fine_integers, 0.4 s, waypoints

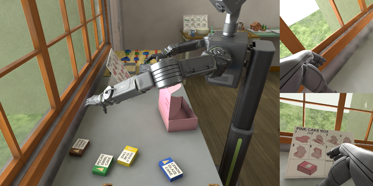R 555 -198 196, 20 64 -74, 95 6 31, 81, tips 13 -10 103, 17 89 104, 3 89 105, -11 91 103, -24 88 86. L 599 409 158, 29 -22 -93, -96 -3 -29, 81, tips 13 10 103, 18 -89 104, 3 -89 105, -11 -90 102, -24 -88 86. Base. Camera 17 1076 706, 39 -79 -48, -90 -44 -2
55518,-19755,19643,-17386,-20670,-9628,8060,1252,-1033,10325,1749,8914,10420,312,8948,10512,-1051,9050,10250,-2351,8778,8579,59875,40880,15827,-21466,21518,-5654,8060,1266,1003,10338,1773,-8898,10424,323,-8949,10537,-1075,-8989,10235,-2352,-8751,8564,0,0,0

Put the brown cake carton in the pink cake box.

55544,-19744,19622,-17386,-20669,-9630,8060,1260,-1071,10351,1732,8917,10440,317,8949,10509,-1048,9050,10252,-2342,8834,8528,60263,48879,11772,-22045,19415,284,8060,1276,1040,10358,1766,-8876,10428,331,-8998,10524,-1069,-9009,10229,-2369,-8771,8551,-17,1,1
